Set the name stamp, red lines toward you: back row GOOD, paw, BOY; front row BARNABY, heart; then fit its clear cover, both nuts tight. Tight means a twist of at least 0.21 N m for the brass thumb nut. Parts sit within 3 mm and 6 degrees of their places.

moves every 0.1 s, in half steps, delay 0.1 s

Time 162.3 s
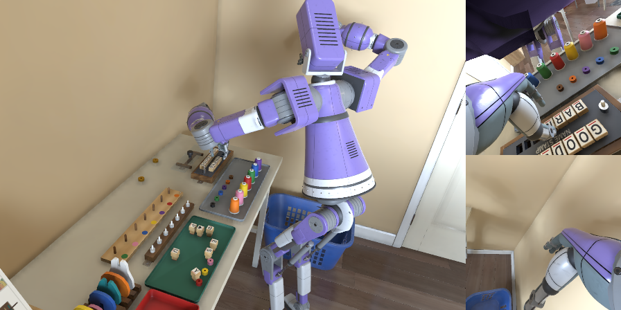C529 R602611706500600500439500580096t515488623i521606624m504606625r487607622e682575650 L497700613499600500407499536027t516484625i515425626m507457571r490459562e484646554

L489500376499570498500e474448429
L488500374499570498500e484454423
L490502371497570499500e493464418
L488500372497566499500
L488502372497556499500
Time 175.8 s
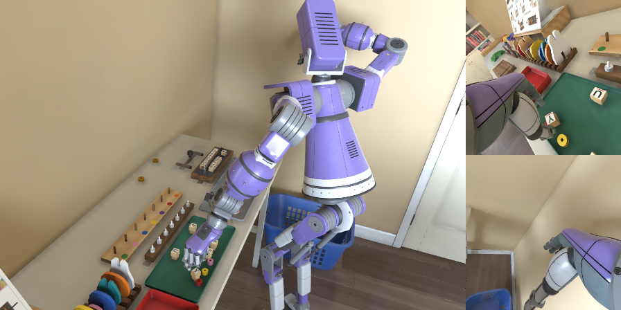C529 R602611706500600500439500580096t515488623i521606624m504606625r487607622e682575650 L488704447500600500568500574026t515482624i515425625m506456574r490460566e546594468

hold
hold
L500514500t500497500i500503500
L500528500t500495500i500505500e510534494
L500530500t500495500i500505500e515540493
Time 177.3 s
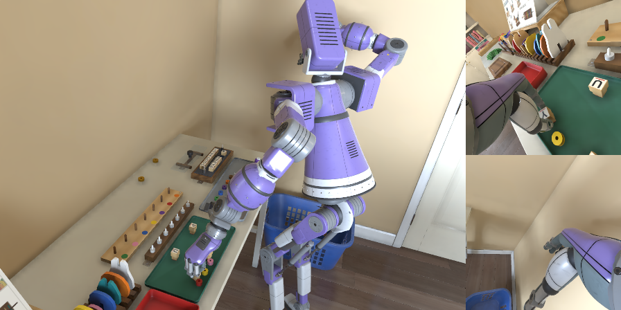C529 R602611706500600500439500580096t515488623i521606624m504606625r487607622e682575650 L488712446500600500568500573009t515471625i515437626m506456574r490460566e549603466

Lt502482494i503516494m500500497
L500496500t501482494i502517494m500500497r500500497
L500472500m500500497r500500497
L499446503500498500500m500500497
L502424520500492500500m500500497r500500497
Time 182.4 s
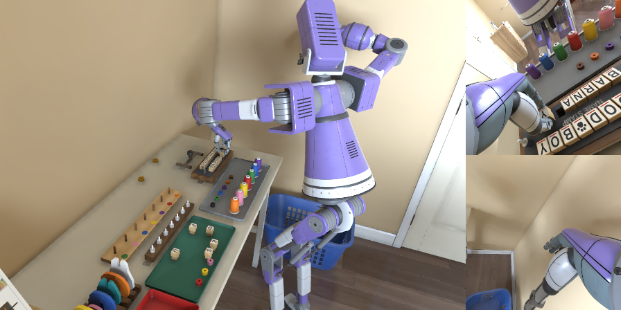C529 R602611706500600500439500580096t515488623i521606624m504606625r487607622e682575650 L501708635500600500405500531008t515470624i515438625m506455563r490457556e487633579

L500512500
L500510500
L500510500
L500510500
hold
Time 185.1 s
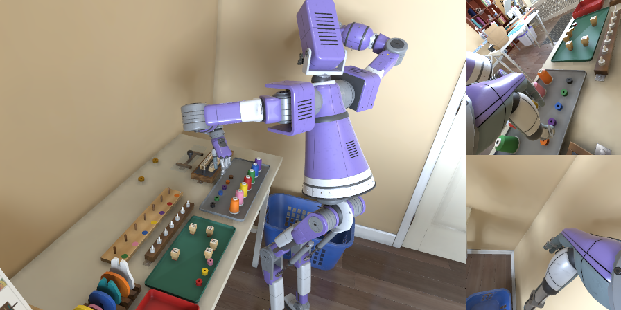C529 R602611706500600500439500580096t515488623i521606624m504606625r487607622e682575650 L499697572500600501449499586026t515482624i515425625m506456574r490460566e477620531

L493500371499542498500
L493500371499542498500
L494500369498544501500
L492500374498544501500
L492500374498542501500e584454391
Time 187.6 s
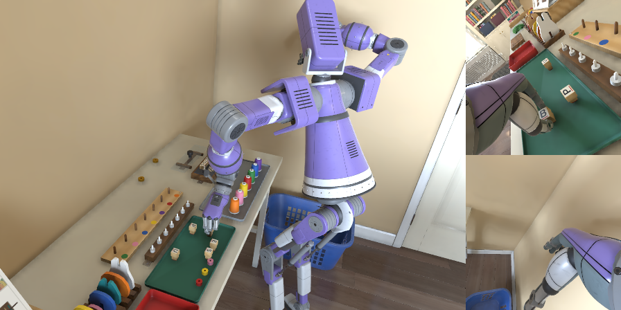C529 R602611706500600500439500580096t515488623i521606624m504606625r487607622e682575650 L496712497500600500533500594010t515472624i515437626m506456574r490460566e504601484

Lt500494498i501507498r500500499
Lt501487496i502513495m500500497r500500497
Lt502482495i503516494
Lm500500497r500500497
L500496500m500500497r500500497
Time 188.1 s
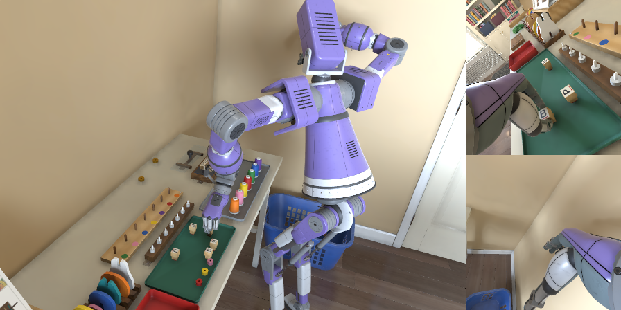C529 R602611706500600500439500580096t515488623i521606624m504606625r487607622e682575650 L495712497500600500533500594008t515471624i516439625m506456571r490460563e504601484

L500472500m500500497
L500450500500492500500m500500497r500500497
L499452503500454500500
L498468508500414500500m500500497r500499497e514508489
L496478512500392500500e508524490
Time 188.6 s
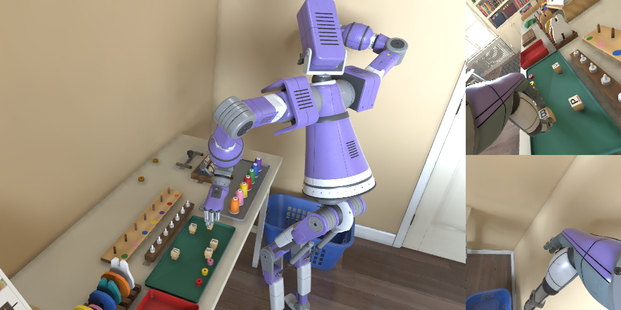C529 R602611706500600500439500580096t515488623i521606624m504606625r487607622e682575650 L496703497500600500512500599008t515471624i516439625m507456567r490460559e508596481

L497480514500386500500e505522492
L498480513500386500500m500500497r500499498e506518494
L498478513500386500500e509514492
L496478512500386500500e516510488
L496480512502386499500e523508484
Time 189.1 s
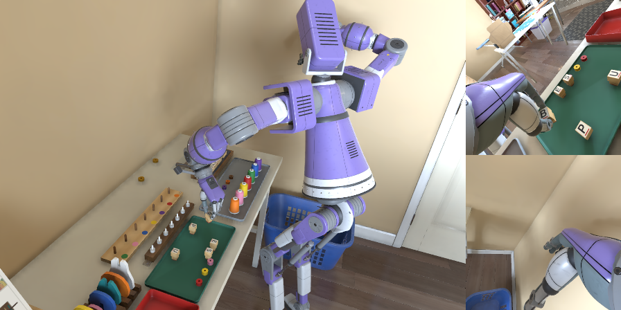C529 R602611706500600500439500580096t515488623i521606624m504606625r487607622e682575650 L495698501499600500422500562008t515471624i516439625m507456563r490458556e511601479

L496486516502390499500e524508486
L496490521502394499500e527506484
L496494524500396500500e534506482
L496494524500398500500e540506478
L496494521500400500500t503483495m500499500r500499500e551502476
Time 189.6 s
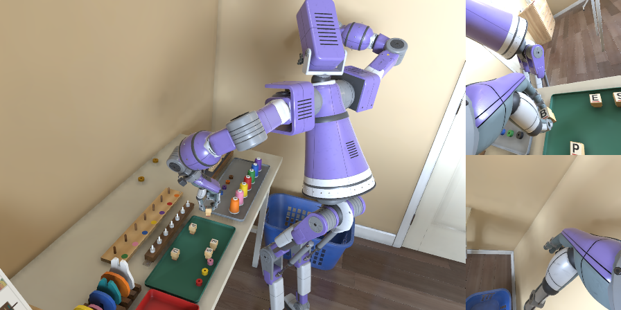C529 R602611706500600500439500580096t515488623i521606624m504606625r487607622e682575650 L493695506500600499405500469008t515471624i516439625m507456563r490458556e518603475

L494492522503398501500e557498475
L496494524501396502500e567496476
L496494524501396502500e573492477
L496496521500398500500e571488483
L494494529503396501500e559466490
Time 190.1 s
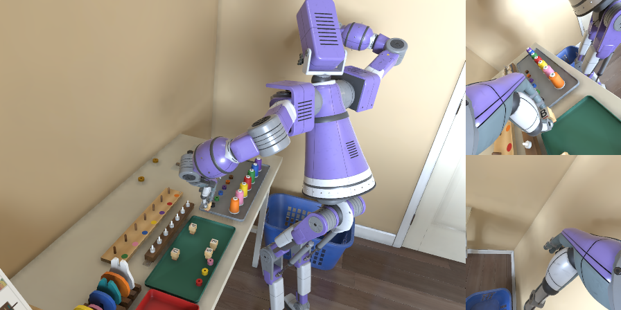C529 R602611706500600500439500580096t515488623i521606624m504606625r487607622e682575650 L491693511500600499468499405008t516471624i516439625m507455563r490457556e533602469

L487496557501404502500e516446504
L480498584501410502500
L478498607501430502500
L478498611501458502500
L483500615501474502500
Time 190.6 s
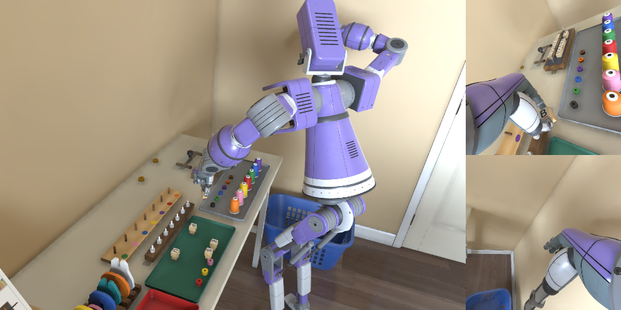C529 R602611706500600500439500580096t515488623i521606624m504606625r487607622e682575650 L487692530500600500542500409008t516471624i516439625m507455563r490457556e531589472

L486502618500476500500
L493502614500478500500
L498504613501478502500
L501502611501478502500
L503502606502476499500
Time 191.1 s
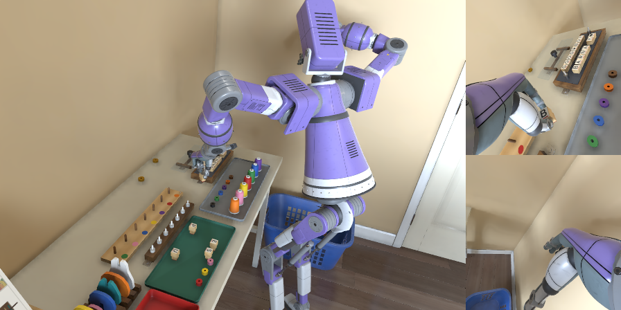C529 R602611706500600500439500580096t515488623i521606624m504606625r487607622e682575650 L483692559500600500561500421008t516471624i516439625m507455563r490457556e499582494

L506500604502476499500
L509500602501476502500
L515500603501476502500
L516500597500478500500
L519500598500476500500e494676560
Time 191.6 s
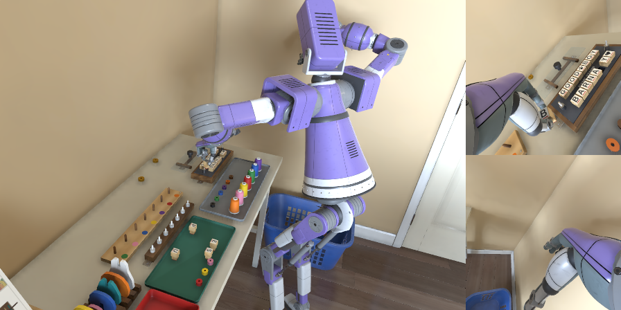C529 R602611706500600500439500580096t515488623i521606624m504606625r487607622e682575650 L485692586500600500576500436008t516471624i516439625m507455563r490457556e488609501

L524500598501476502500
L527500596501476502500
L530502594500476500500e512614621
L535500593498476501500e515588631
L537500592499476503500
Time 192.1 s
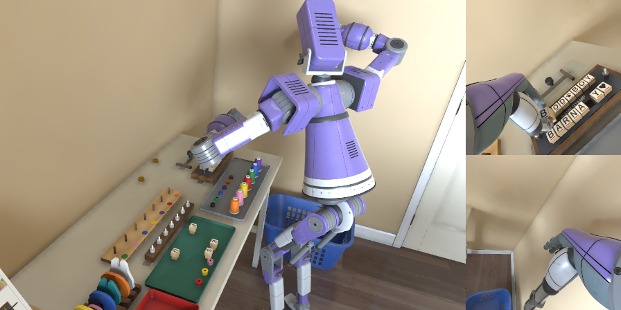C529 R602611706500600500439500580096t515488623i521606624m504606625r487607622e682575650 L492693610500600500588500453008t516471624i516439625m507455563r490457556e488648524

L534514584501478502500
L529534569500482500500
L520534549500488500500
L513524530500494500500
L505530513
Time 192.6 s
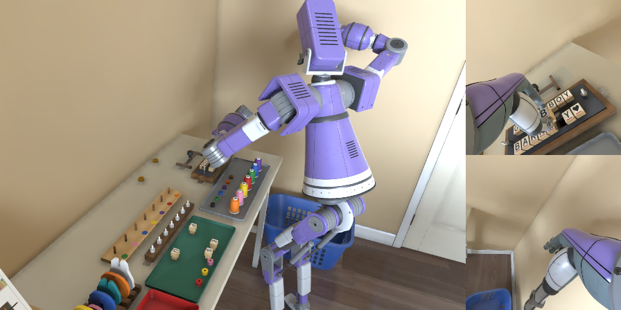C529 R602611706500600500439500580096t515488623i521606624m504606625r487607622e682575650 L499698628500600499595500468008t516471624i516439625m507455563r490457556e496662550

L502546503
L500540500
L500516500
hold
L499500498500498500500
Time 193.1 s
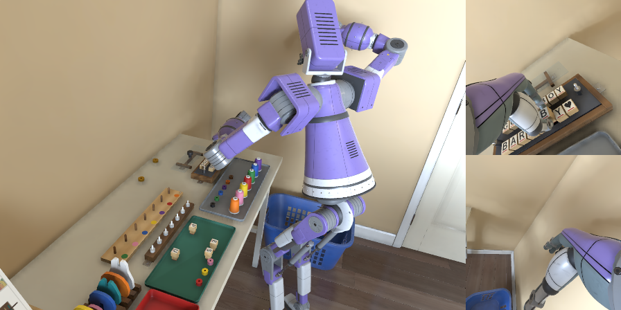C529 R602611706500600500439500580096t515488623i521606624m504606625r487607622e682575650 L499705629500600500595500468008t516471624i516439625m507455563r490457556e498665550

hold
L500500500
hold
L502502499
L502506499500498500500
L502508499e497498499
L500510500
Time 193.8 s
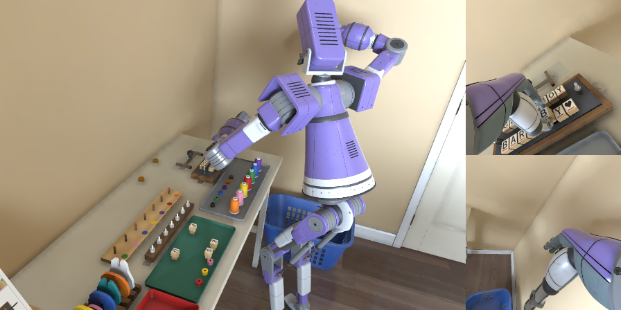C529 R602611706500600500439500580096t515488623i521606624m504606625r487607622e682575650 L499705629500600500595500469008t516471624i516439625m507455563r490457556e499665550

L497510499
L499510498
L500510500
L500510500
L500510500
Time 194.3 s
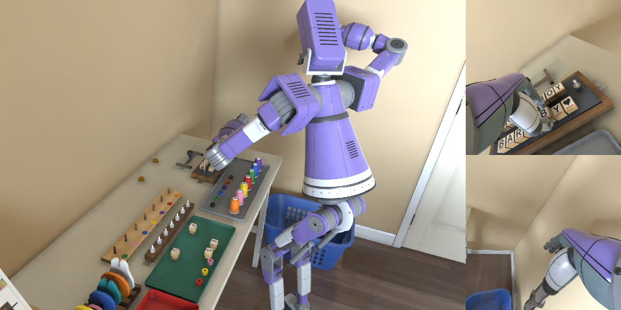C529 R602611706500600500439500580096t515488623i521606624m504606625r487607622e682575650 L499708629500600499595500470008t516471624i516439625m507455563r490457556e498665550

L500510500
L500510500t503483495
L500510500
hold
hold
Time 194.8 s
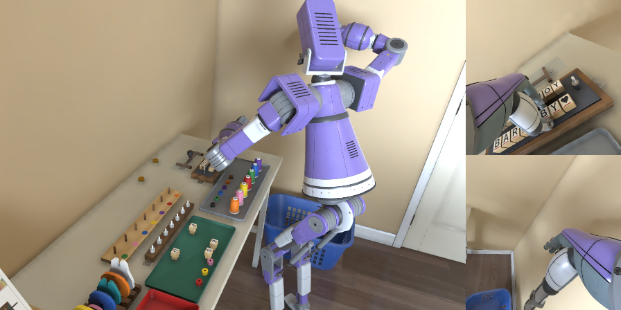C529 R602611706500600500439500580096t515488623i521606624m504606625r487607622e682575650 L499711629500600499595500470008t517471624i516439625m507455563r490457556e499666550

L500502500t502485496i501513496
L500502500502498499500t501494499i500505499
Lt500501500i501500500
L500500500i501499500
L502500499t500502500i500499500
